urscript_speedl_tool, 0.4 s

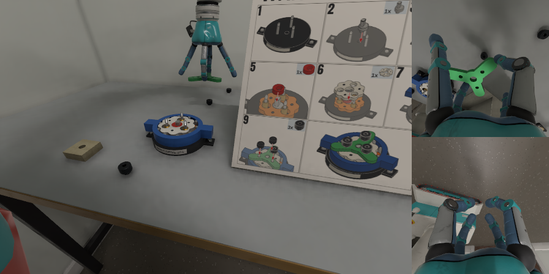R 209 569 -511, -1 100 -1, -87 -1 -49, 30, tips 0 -22 123, 21 0 123, 0 22 123, -21 0 123. L 3 98 484, -1 100 0, 16 1 99, 66, tips 0 39 123, 81 0 120, 0 -40 123, -82 0 120. Base. Head 34 34. Camera 1020, 0 57 82, 100 0 0

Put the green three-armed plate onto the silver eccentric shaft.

speedl(in_tool([0.000, 0.000, 0.000, 0.00, 0.00, 0.00]), a=5) # right
rq_move(194) # right
set_thumb([0.000, 0.000, 0.000]) # right
set_index([0.000, 0.000, 0.000]) # right
set_middle([0.000, 0.000, 0.000]) # right
set_ring([0.000, 0.000, 0.000]) # right
speedl(in_tool([0.007, -0.044, 0.028, 0.00, 0.00, 0.01]), a=5) # left
rq_move(150) # left
set_thumb([0.000, 0.000, 0.000]) # left
set_index([0.000, 0.000, 0.000]) # left
set_middle([0.000, 0.000, 0.000]) # left
set_ring([0.000, 0.000, 0.000]) # left
set_base([0.004, 0.000, 0.000])
set_head([0.00, 0.00])
